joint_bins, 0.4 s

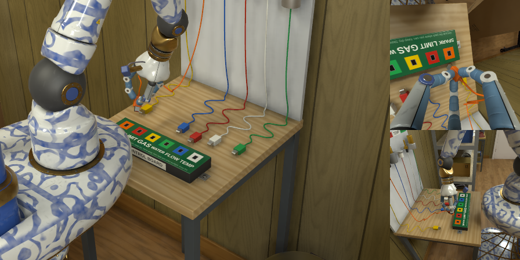R joints 10 28 12 127 29 35 -74, 392 98 844, -11 37 -92, 65 73 21, 12, tips 0 -9 146, 16 7 144, -15 6 144. Torso joints 511. Camera -647 -910 1717, 65 52 -56, 62 -78 0

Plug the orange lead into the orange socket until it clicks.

180 134 162 148 164 119 24 0 128 128 128 128 128 128 128 128 128 127
